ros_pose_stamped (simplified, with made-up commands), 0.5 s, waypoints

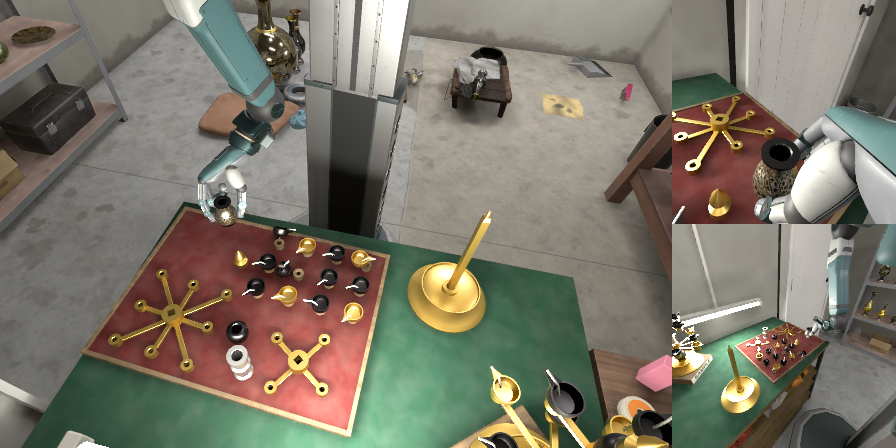R 425 -115 104, 45 28 -85, 53 -85 0, 25, tips 14 19 124, 15 73 125, 6 45 63. Base. Camera 844 251 700, -61 -19 -77, -33 94 3
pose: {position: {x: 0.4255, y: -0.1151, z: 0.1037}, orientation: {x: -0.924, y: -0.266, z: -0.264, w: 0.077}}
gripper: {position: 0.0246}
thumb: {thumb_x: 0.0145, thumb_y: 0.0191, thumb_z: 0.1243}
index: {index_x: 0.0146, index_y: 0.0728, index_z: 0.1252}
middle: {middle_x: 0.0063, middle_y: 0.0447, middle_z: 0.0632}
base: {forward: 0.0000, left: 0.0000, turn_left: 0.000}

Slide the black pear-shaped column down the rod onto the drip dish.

pose: {position: {x: 0.4402, y: 0.0596, z: 0.2085}, orientation: {x: -0.838, y: -0.471, z: -0.241, w: 0.134}}
gripper: {position: 0.0095}
thumb: {thumb_x: 0.0170, thumb_y: 0.0427, thumb_z: 0.1192}
index: {index_x: 0.0177, index_y: 0.0508, index_z: 0.1193}
